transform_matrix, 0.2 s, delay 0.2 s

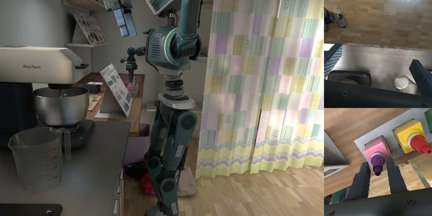R 124 -529 987, 0 1 -100, -53 -85 -1, 27. L 363 484 1326, -29 13 -95, 42 91 0, 110. Base. Camera 531 1241 1321, -34 -89 -30, -94 34 5
right matrix: 0.848 -0.530 0.004 0.124 -0.530 -0.848 0.006 -0.529 0.000 -0.007 -1.000 0.987; gripper: 0.027
left matrix: -0.861 0.419 -0.288 0.363 0.398 0.908 0.132 0.484 0.317 -0.001 -0.949 1.326; gripper: 0.110
base: 0.000 0.000 0.000

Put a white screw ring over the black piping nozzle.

right matrix: 0.954 -0.300 0.003 0.153 -0.300 -0.954 0.006 -0.539 0.001 -0.006 -1.000 1.013
left matrix: -0.861 0.419 -0.288 0.363 0.398 0.908 0.132 0.484 0.316 -0.001 -0.949 1.326
